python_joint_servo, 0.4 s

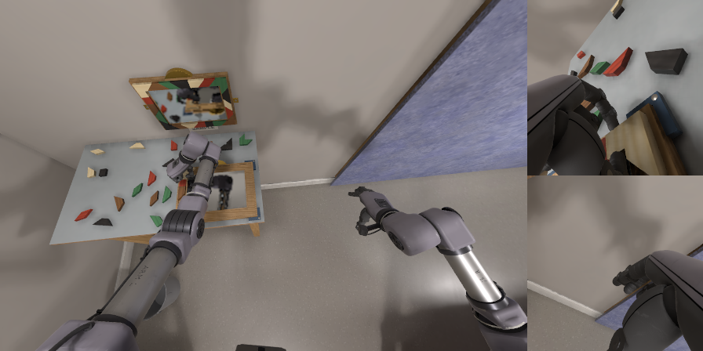R joints -7 56 128 -141 72 -148, 396 -305 140, 0 0 -100, 100 0 0, 96, tips 15 -12 123, 26 105 124, 5 106 125, -16 106 122, -40 102 103. L joints 40 1 41 -35 -105 102, 521 385 17, -25 -1 -97, 32 -94 -8, 13, tips 15 -26 108, 22 -63 110, 5 -45 62, -12 -43 56, -28 -40 51. Torso joints 529. Base. Head 4 65. Camera 220 4 759, 42 3 -91, 7 -100 0
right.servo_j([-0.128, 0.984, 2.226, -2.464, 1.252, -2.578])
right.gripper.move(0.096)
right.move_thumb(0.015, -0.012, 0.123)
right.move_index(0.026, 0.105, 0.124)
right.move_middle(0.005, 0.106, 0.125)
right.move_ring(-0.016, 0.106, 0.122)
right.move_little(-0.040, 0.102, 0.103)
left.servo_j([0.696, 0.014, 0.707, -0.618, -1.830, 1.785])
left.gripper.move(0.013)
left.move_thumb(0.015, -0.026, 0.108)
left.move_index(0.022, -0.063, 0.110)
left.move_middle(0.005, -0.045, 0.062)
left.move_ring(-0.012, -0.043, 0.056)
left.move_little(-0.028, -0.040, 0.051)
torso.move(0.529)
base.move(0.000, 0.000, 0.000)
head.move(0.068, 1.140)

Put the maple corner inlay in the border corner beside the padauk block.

right.servo_j([-0.128, 0.985, 2.226, -2.463, 1.252, -2.577])
left.servo_j([0.702, 0.015, 0.693, -0.617, -1.823, 1.788])
left.gripper.move(0.014)
left.move_thumb(0.015, -0.025, 0.108)
left.move_index(0.022, -0.064, 0.110)
